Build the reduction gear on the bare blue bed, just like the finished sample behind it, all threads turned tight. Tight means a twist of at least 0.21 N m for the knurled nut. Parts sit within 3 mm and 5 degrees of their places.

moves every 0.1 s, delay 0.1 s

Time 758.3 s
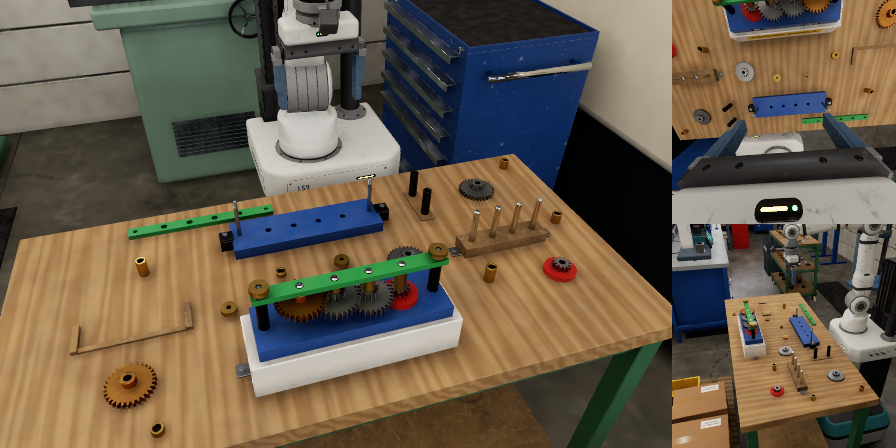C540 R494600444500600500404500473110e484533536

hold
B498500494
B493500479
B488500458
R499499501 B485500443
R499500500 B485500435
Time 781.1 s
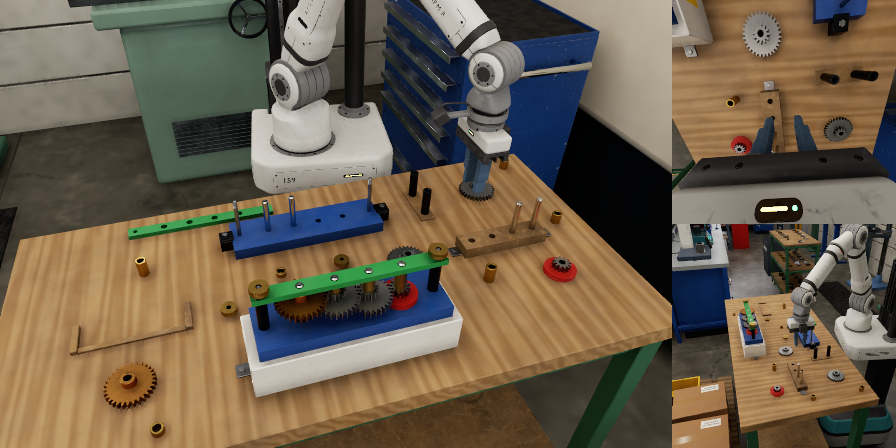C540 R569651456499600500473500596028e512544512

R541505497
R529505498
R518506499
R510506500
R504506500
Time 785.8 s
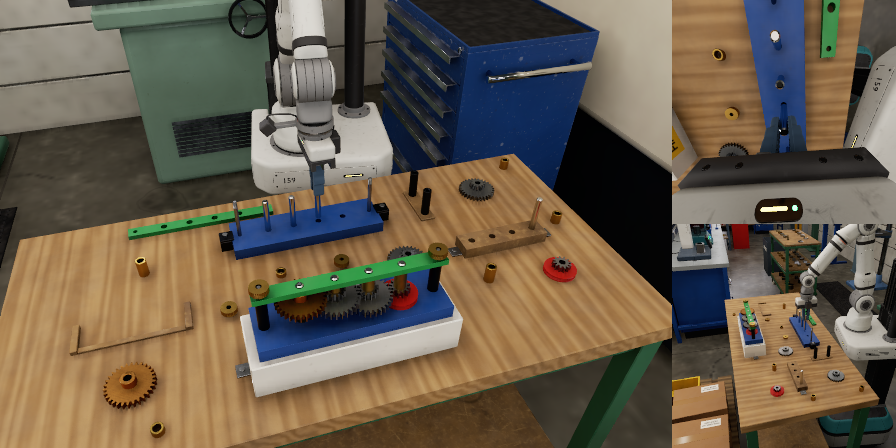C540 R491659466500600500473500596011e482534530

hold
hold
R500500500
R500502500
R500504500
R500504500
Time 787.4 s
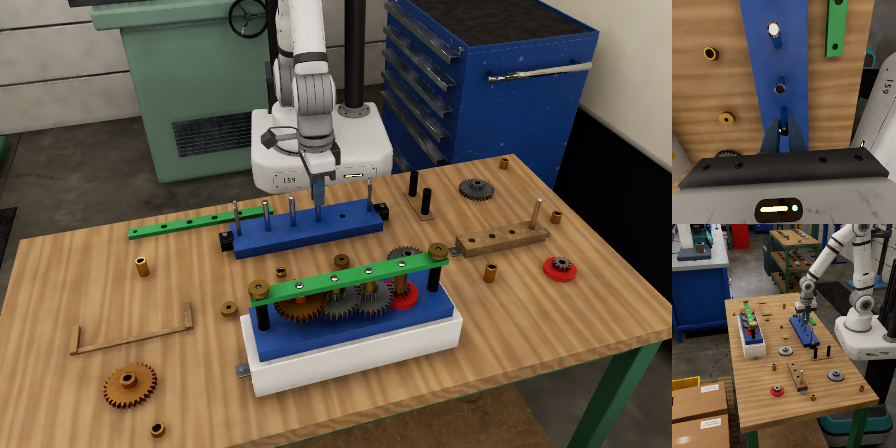C540 R491666465500600500473500596011e482535524

hold
hold
hold
R500500500
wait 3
R500500500500500500513
hold
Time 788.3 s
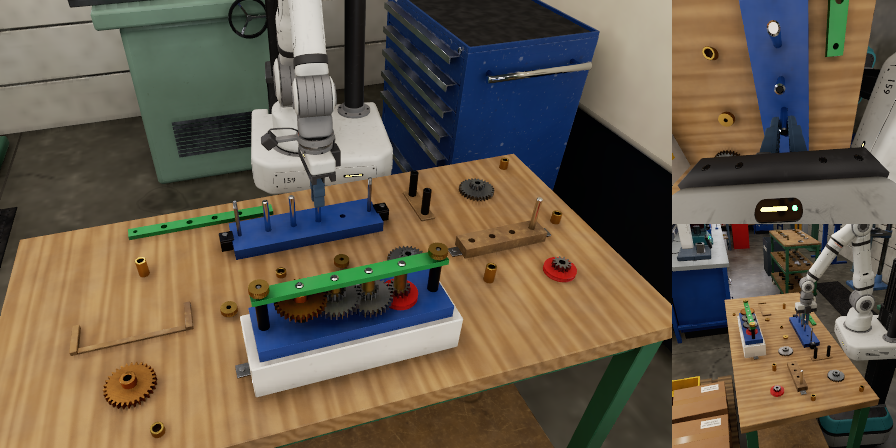C540 R491666465500600500473500596011e483535524

hold
hold
R500496500
R500487500
R501474500500500500504
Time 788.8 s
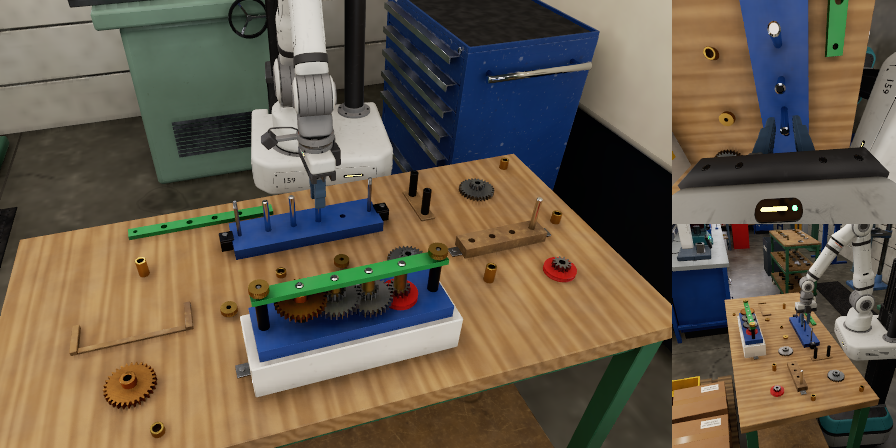C540 R491665465500600500473500596024e482535524

R502460500
R507456500
R519464499
R532478497
R544492496
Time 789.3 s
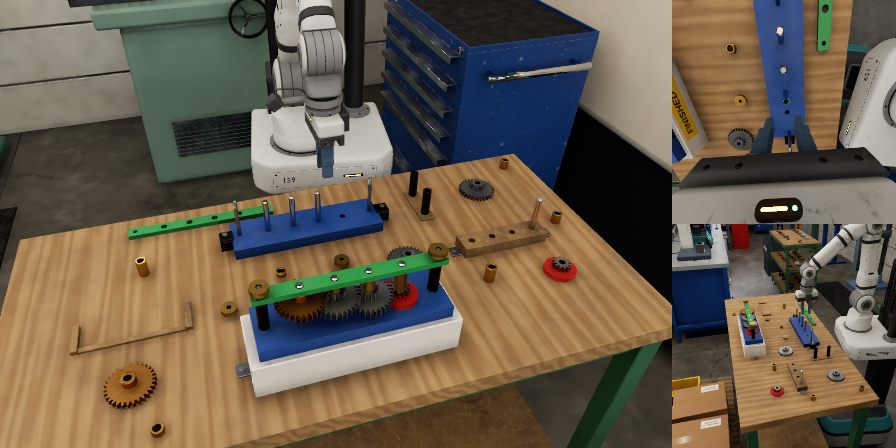C540 R497646465500600500473500596028e481534539

R551501496
R554505496
R554505496
R554505496
R554505496
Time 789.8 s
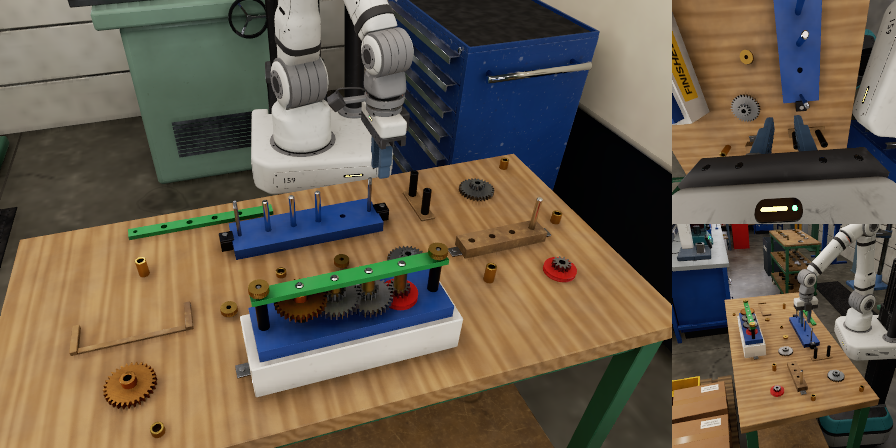C540 R525647463500600500473500596028e486534531

R554505496
R554505496
R554505496
R554505496
R554505496
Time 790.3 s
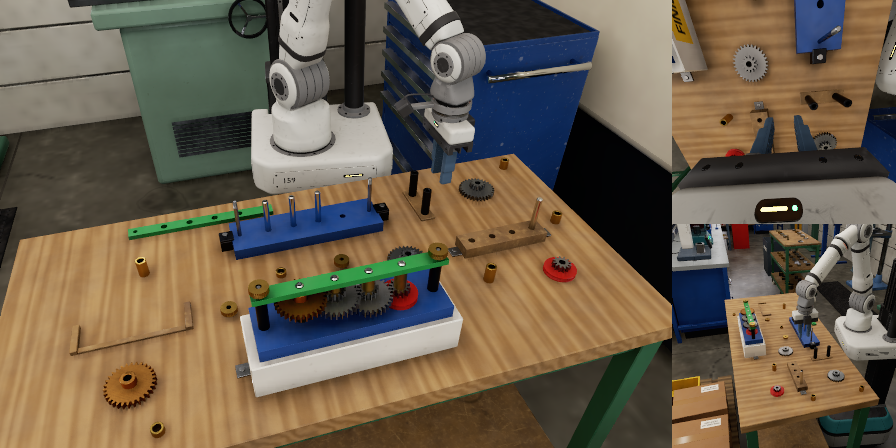C540 R554649461500600500473500596028e500538520

R554505496
R554505496
R553504496
R552504496
R549505496
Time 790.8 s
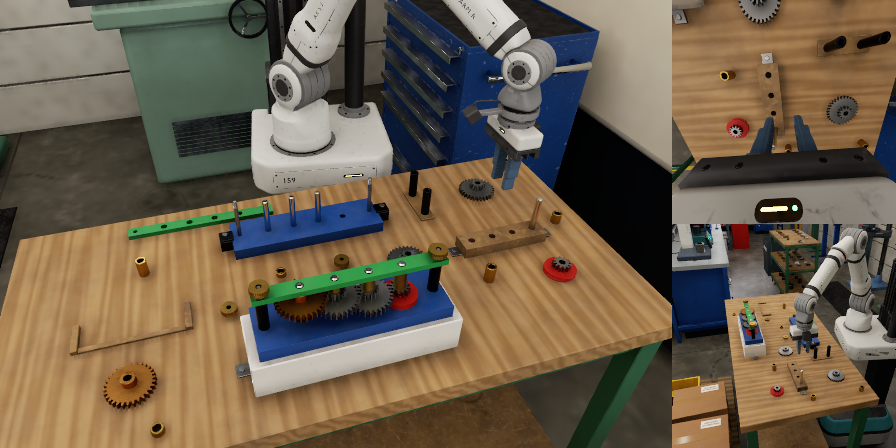C540 R583651459500600500473500596028e518547511

R540505497
R528505498
R517506499
R509506499
R504505500
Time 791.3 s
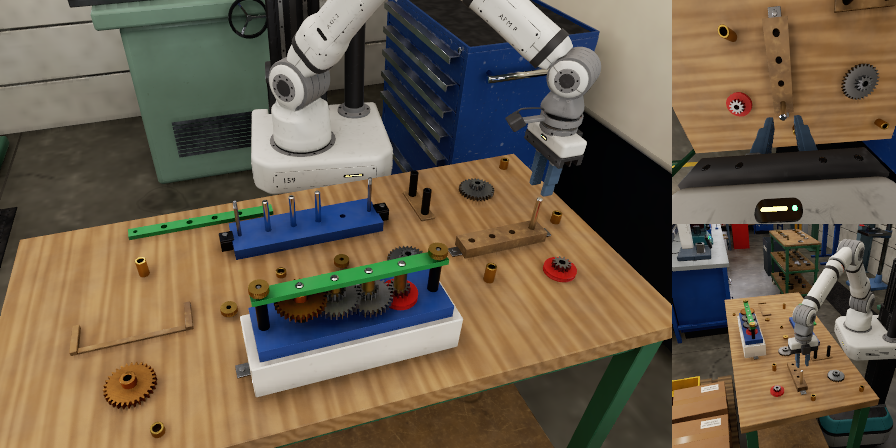C540 R600655457500600500473500596028e530555506

R501504500
hold
hold
hold
R500510500
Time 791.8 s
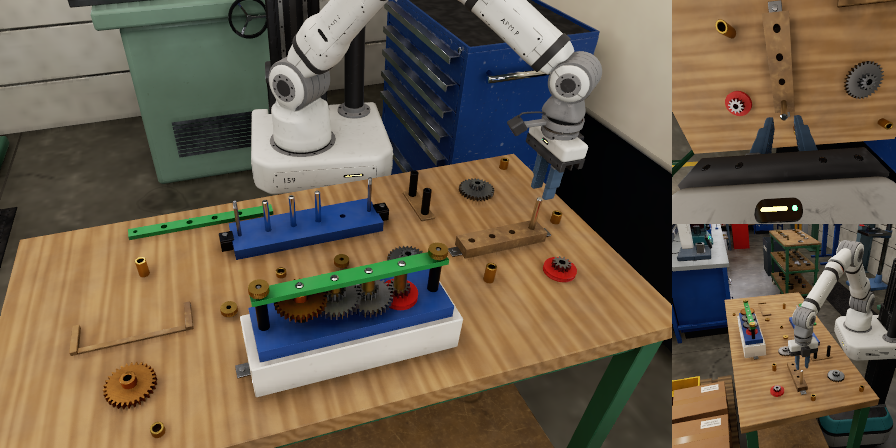C540 R600656457500600500473500596028e532556506

R500520500
R500523500
R500520500500500500472
R500514501
R500508500
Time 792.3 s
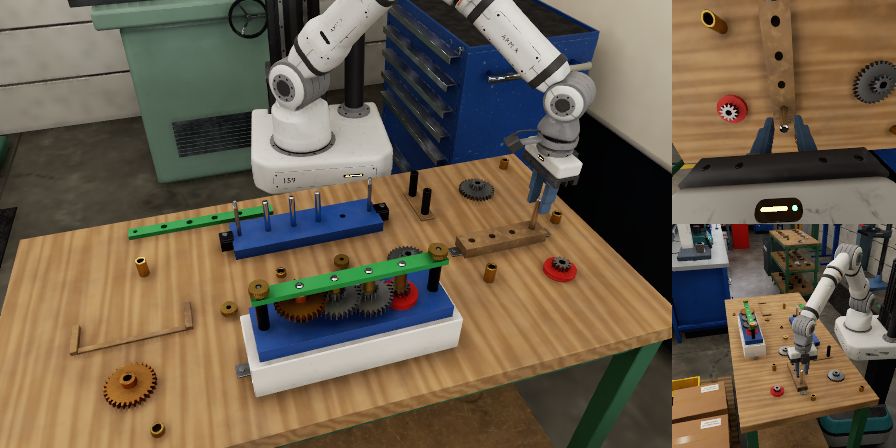C540 R600666457500600500473500596028e534559504

hold
hold
R500500500
hold
hold
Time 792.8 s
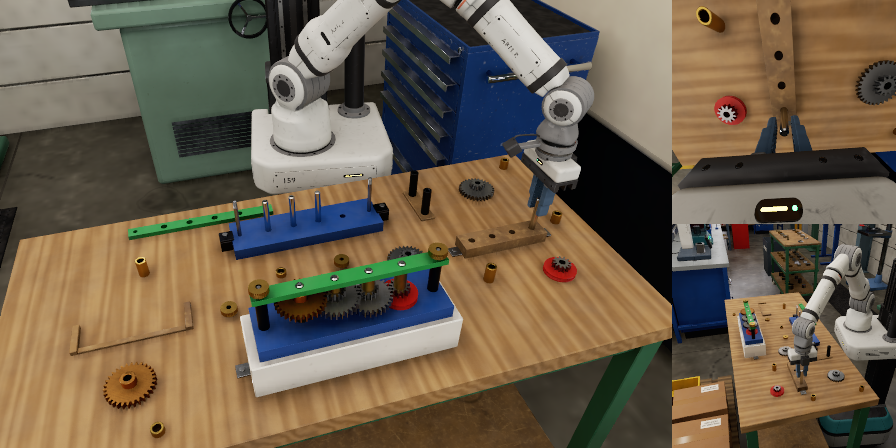C540 R600667457500600500473500596015e535560503

hold
R500488500
R500475501
R500462501
R498458501
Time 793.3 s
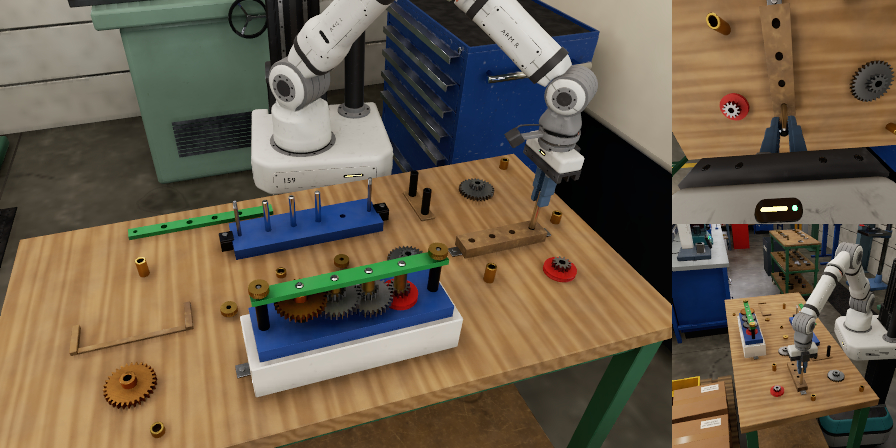C540 R600660457500600500473500596011e533558505

R488466501
R475479502
R461492504
R450500506
R445504507
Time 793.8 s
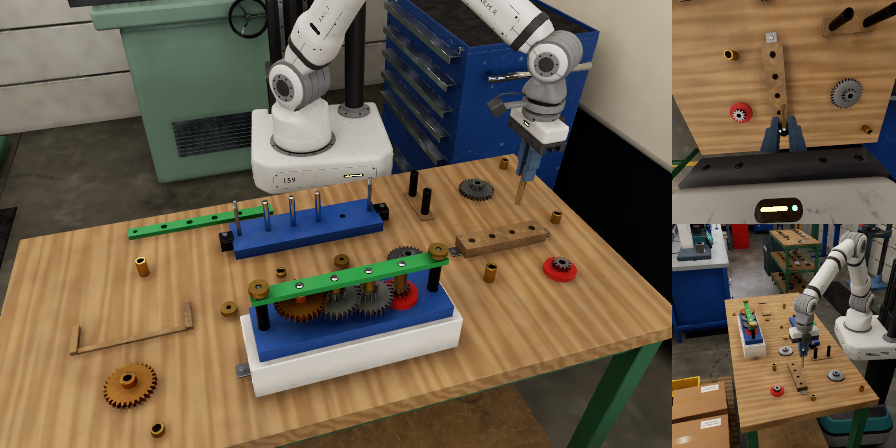C540 R590648458501600500473500596011e523549510

R444504507
R445504507
R445504507
R445504506
R445504506
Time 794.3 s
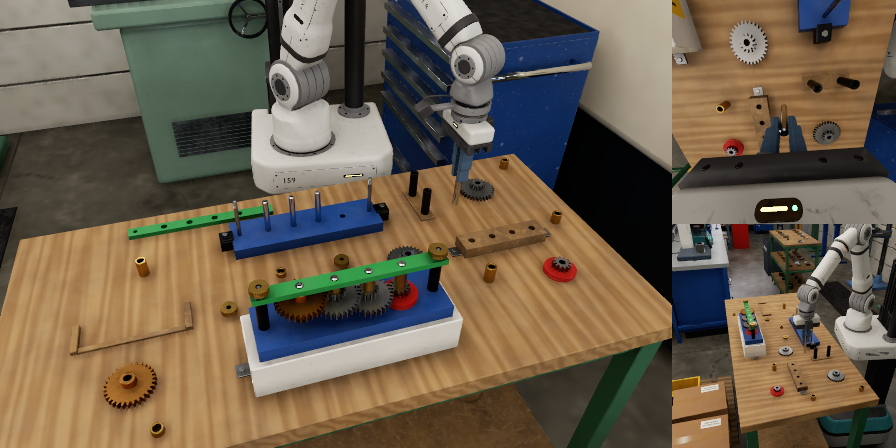C540 R557650462501600500473500596011e505540518

R445504507
R445504507
R445504506
R445504506
R445504506
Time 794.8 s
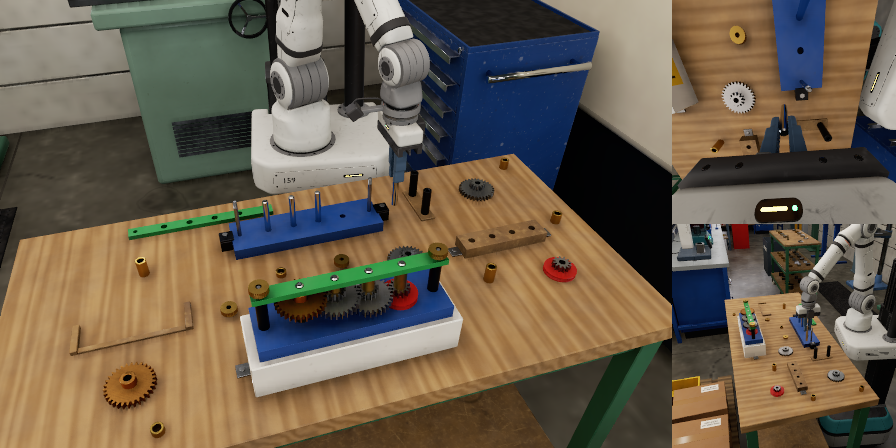C540 R527653466501600500473500596011e490535527

R447504506
R456507505
R468511503
R483513501
R495512500
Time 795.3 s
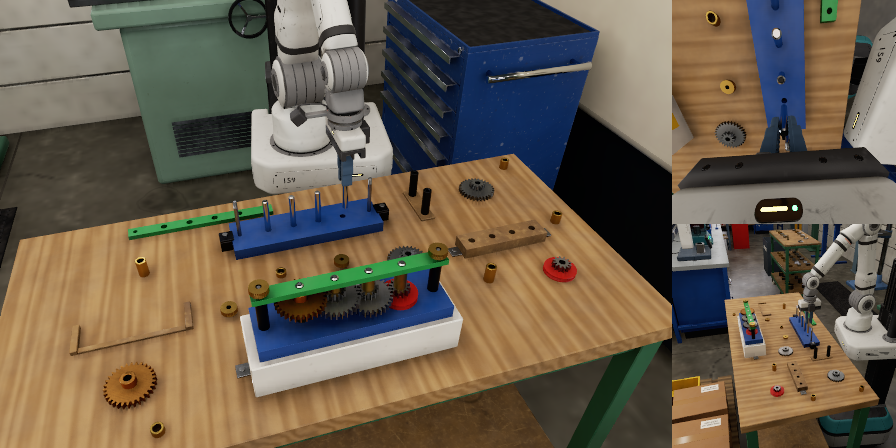C540 R504657469501600500473500596011e483534534

R500509500
R501505500
R500502499
hold
hold
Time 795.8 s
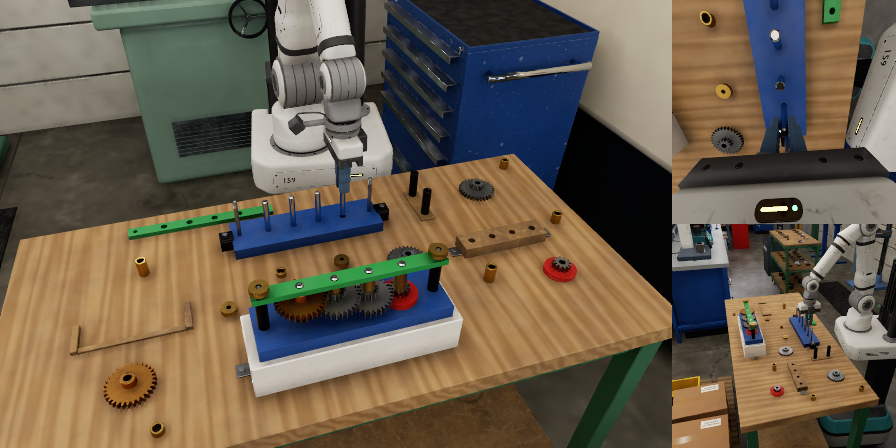C540 R504661469500600500473500596011e484534530

hold
R500500500
R500502500
R500504501
R500504501
R500504500
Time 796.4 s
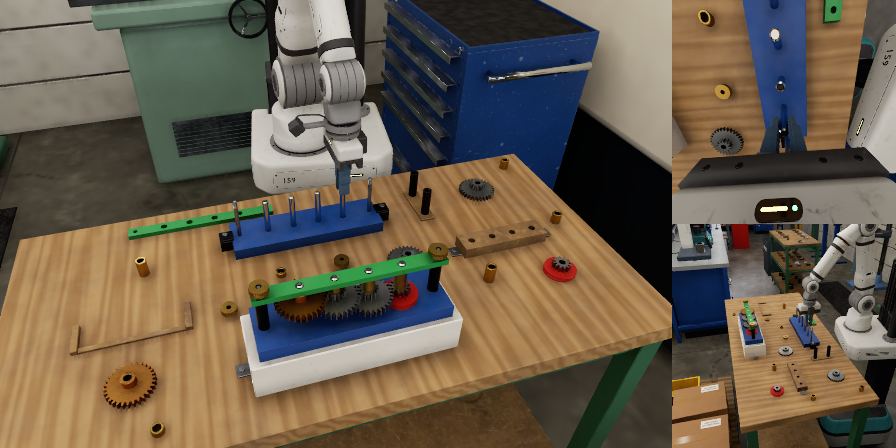C540 R504662469500600500473500596011e484535529

R500504500
R500504500
R500504500
R500505500
R500505500
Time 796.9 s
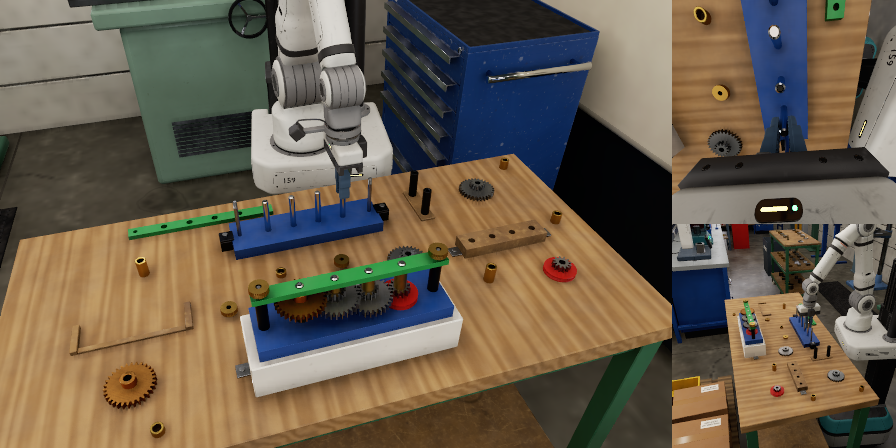C540 R504664469500600500473500596011e485535527

R500504500
R500504500
R500504500
hold
hold
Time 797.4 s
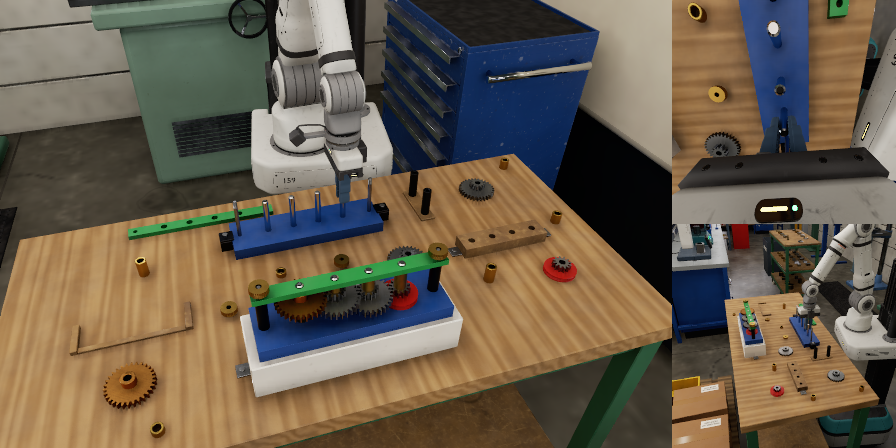C540 R504667469500600500473500596011e486535525

R500501500500500500513
hold
hold
hold
R500498500
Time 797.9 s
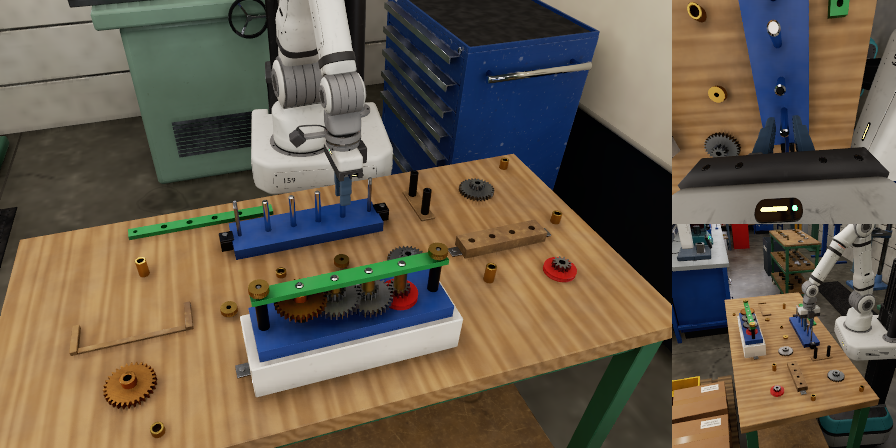C540 R504667469500600500473500596024e486535524

R500488500
R500476500500500500527
R501462500
R505455498
R516464495
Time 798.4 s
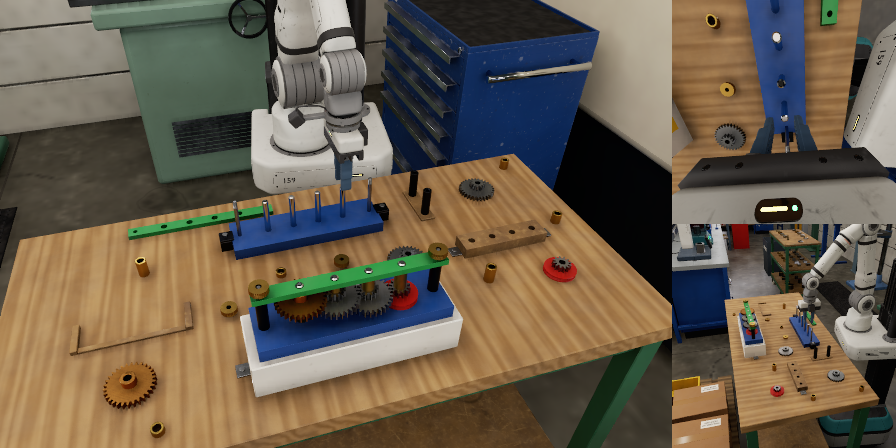C540 R504655469500600500473500596033e483534533

R527480490500500500500
R539497485
R547508483
R550513482
R551514482
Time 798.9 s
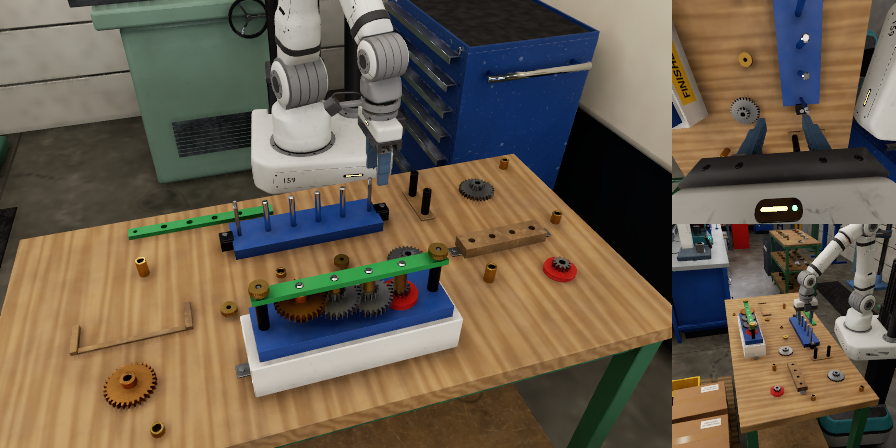C540 R523649462500600500473500596051e486535530

R551514482
R551513482
R551513481
R551514481
R551514482
